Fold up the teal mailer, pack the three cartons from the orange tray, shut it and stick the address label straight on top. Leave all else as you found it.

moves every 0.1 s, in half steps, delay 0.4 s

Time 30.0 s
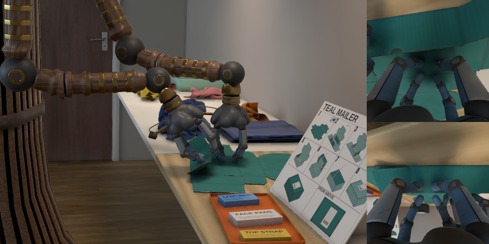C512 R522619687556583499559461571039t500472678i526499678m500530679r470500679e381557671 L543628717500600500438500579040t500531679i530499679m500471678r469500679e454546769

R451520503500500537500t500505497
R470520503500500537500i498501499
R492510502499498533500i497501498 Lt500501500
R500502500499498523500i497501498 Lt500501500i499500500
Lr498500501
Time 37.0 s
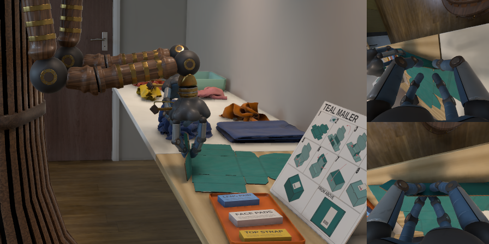C512 R510618688508600500571494571009t500479677i520499677m502507678r492497678e403557665 L498604749503574433431550552039t500529678i530500679m500470679r470500679e393557781

L582510499500500500500
L579498496
Ri488503494 L555498489r500499500
L538498477m499499500
Ri491503495r517503489 L529498466
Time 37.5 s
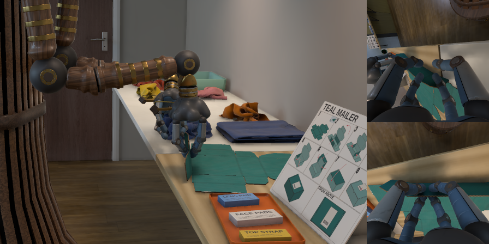C512 R510618688508600500571494570008t500480677i518498677m502507678r492497678e403557665 L496615745502567426431555547039t500529678i530500679m500470679r470500679e392557781

L518498455
Ri494502496m501480487 L508500447m498495502
L500502440r500499499
Ri496503498m503480487 L491504434m502487506
L488504439m502489505
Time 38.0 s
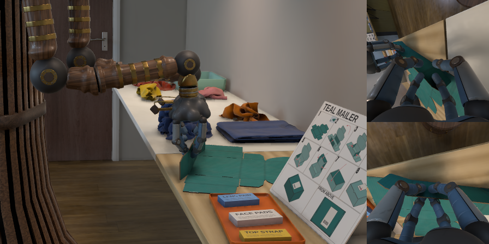C512 R511618688508600500571494570009t500480677i515499676m500508679r491497678e403557665 L512615740502567426431555547036t500529678i530500679m501474677r470500679e407558783

Rt499508496i498502499m505480486 L486498450
L485498460m500494503r498494502
L483498473m500499500
Rt499507496i499501500m506478486 L489498486m500504498r497493502
L497498497m500505498r498493501
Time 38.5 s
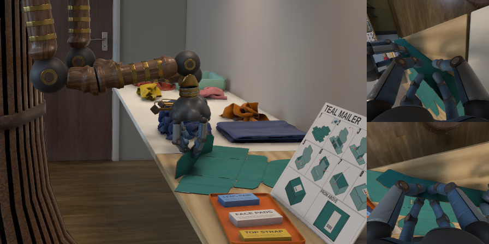C512 R511618687508600499571494570008t500480677i513500674m498508679r490496679e403557665 L512615726503567426431554547040t500529678i530500679m500470679r472506677e406558782

Rt499507496m506478485 L511492502r498493501
Rt499507496 L521480503
R496498501t498507496m507477484 L522456505510502500500r497493501
R494498499t498507496i500501500 L516438507520502499500
R493498497t500508496i492499495m503480488r520503488 L509454504516502498500r494492501
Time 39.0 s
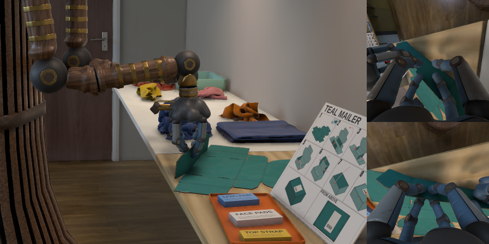C512 R511618687508600500571494570008t500481677i514500675m498508679r490497679e403557665 L508615720503567426431555547042t500529678i530500679m500468680r471502679e403558782

L504482501
Lr498501500
Rt500507496i490503494 Lr501505500
Lr502505500
hold
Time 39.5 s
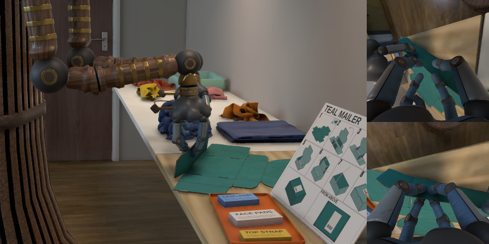C512 R511618688508600500571494570008t500481676i514500675m498508679r490497679e403557665 L512606722503574433430550552040t500529678i530500679m500470679r470496679e407558782

R498498499
Ri490505494
R496498499
hold
hold
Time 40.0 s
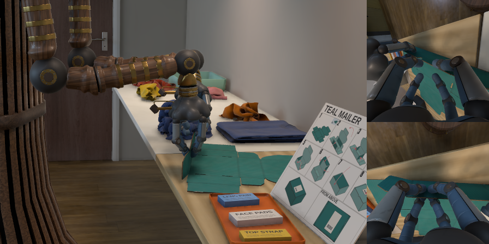C512 R510617688508600500571494571007t500481676i515498675m500508679r491497679e403557665 L513606722502574433431550553040t500529678i530500679m500470679r470499679e407558782

hold
R500502498t500512493i482506488m500473481r526503482 L476494536496502499500
R500506498t500515492i479506486m500470478r530503479 L454492574492506500500
R496506501t500515491i478506485m500470477r530503478 L445492589490508500500
R494504501 L446494587490508500500
R492504502r530502478 L457510572492506500500
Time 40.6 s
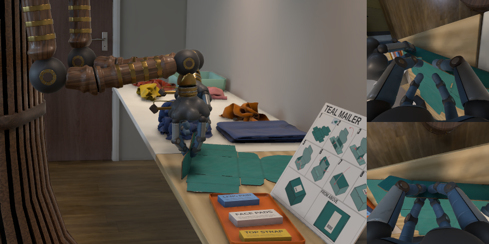C512 R510618687508600500571494571007t500481676i515498675m500508679r491497679e403557665 L512605723502574433431550553040t500529678i530500679m500470679r470499679e407558782

R492506502i479507486 L469528550494506501500
L485544524496504501500
L503552503
L527534494
L549510489
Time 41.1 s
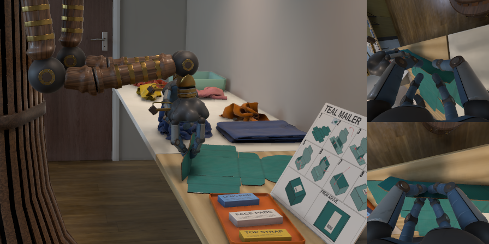C512 R509618687509600500571494571005t500482676i514498674m500507678r491497678e402557665 L500606744499568427434555552040t500529678i530500679m500470679r470499679e397557782

Ri479508486 L552498486
L544498486
L523498493
Ri479509486 L505498497r500500499
hold
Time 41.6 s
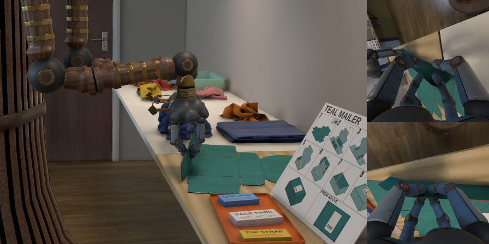C512 R509618687509600500571494571005t500482676i514498674m500507678r491497678e402557666 L506614744497567426435555552040t500529678i530500679m500470679r470500679e403558783

hold
R496504501
Rt500513492i479510485r530501478 Lr499499501
hold
L497498497
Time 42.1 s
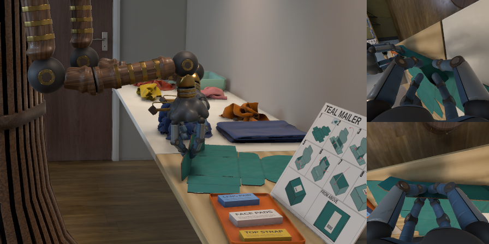C512 R509618687509600500571494571005t500482676i514499674m500507678r491497678e402557666 L511614743498567426435555552040t500529678i530500679m500470679r471501678e409558784

hold
Lr499499500
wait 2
Ri478511485r530500478 L513500485r499498500
L525500467
L518498453
L506498445
Ri480510486m502469477 L497498441
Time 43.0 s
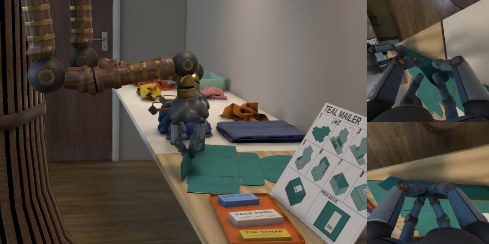C512 R509618687509600500571494571005t500482676i514499674m500507679r491497678e402557666 L510614742498567426435555552040t500529678i530500679m500470679r470501679e409558784

L490498441r500494501
L486498442r498493502
L483500444m500502499r497487502
Rt500513493i482510487m505469477r532501477 L481500453r497483503
L479502462m501504499r498479503
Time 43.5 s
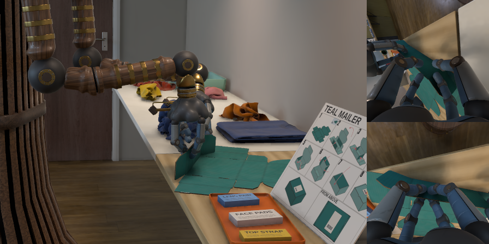C512 R510618687509600499571494570006t500482676i512500674m497508679r490496679e402557666 L514614731498568426434554552040t500529678i530500679m500470679r471507677e412558783

L492500481m500502499r496482502
L500498492
Rt500514491i483499488m504469477r532504478 L514490497r496488500
L524478496m500499501
R492500502 L524456498510504498500r495489501
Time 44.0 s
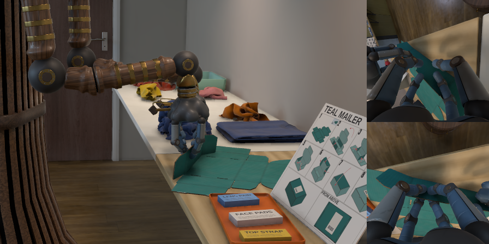C512 R510618687508600499571494570006t500483676i511501674m496508679r489496679e402557665 L509614720499568427433554551040t500529678i530500679m500470679r472506679e406558782

R492496502 L519438502520504497500
R492496500 L511452502516504496500r492489502
L506480501
Lr500506500
Lr503510499
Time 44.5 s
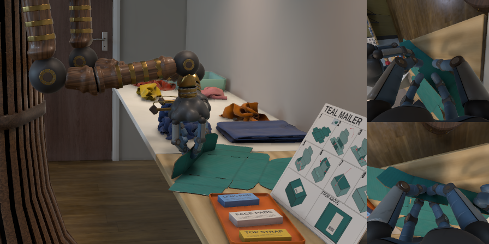C512 R510618688508600500571494570006t500483676i509498672m495509679r488497680e403557665 L511610720499570428433553552040t500529678i530500679m500470679r474500678e409558782

hold
Lr502504499
hold
L496498501
hold
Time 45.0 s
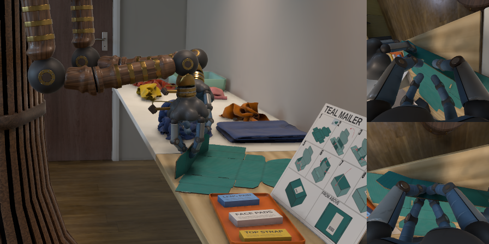C512 R509618687508600500571494570005t500483675i510497672m497508679r489496679e402557666 L513604720498574433435550557040t500529678i530500679m500470679r468496680e411558782

hold
hold
R496498499500498500500 L488500519498500500500
R493498497500494500500 L478498538496502501500
R491498496500492500500 L473498543494502501500
R488498494500490500500 L475498543494500499500
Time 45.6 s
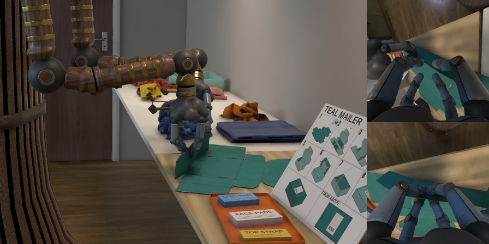C512 R509618688508600500571494570005t500483675i510497672m497508679r489496679e402557666 L513604720498574433435550557040t500529678i530500679m500470679r470499679e411558782

R486498495500488500500 L475498543496500499500
R486498495500488500500 L476500545496502501500
R489500496500490502500i484504489 L476500545494502501500
R493500497500494502500 L477498542494500501500
R496504499 L475498543494500501500
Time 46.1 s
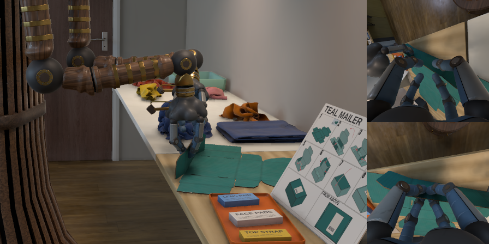C512 R508618687508600500567494574005t500483675i510497672m497508679r489496679e400557666 L508604729498572430435552555040t500529678i530500679m500470679r470499679e405558782

R496508499500498500500 L477498540
R494510499 L485498524498502500500
R492514500
R492514500
hold
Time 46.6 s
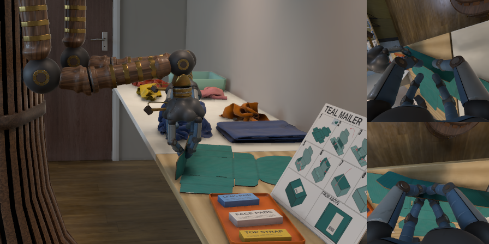C512 R506618686508600501561494579005t500483675i510497672m497508679r490497679e398558666 L502604742497568427435555553040t500529678i530500679m500470679r470499679e400558783

Ri485503490
hold
hold
hold
hold
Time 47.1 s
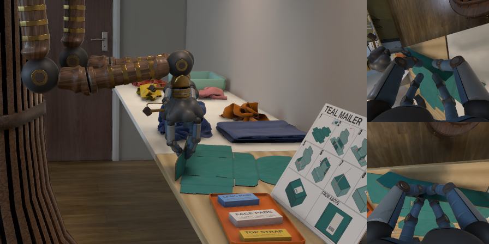C512 R505618686508600501561494579005t500484675i509497672m497508679r490497679e397558667 L500604745497567426435555553040t500529678i530500679m500470679r470499679e399558783

L500498498
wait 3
R492514500 L500520498
R490514500 L501540498
R488514501 L503546497
R488514501 L507542496500500500500
L521526495
R492514500 L539508491
L542498486
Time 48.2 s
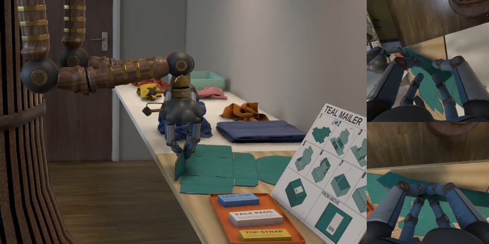C512 R505618686509600501561494579005t500484675i509497672m497508679r490497679e397558667 L501608745496567426435555553040t500529678i530500679m500470679r470499679e400558783

L539498483
L532498478
L523498474
L512498481r499499501
hold
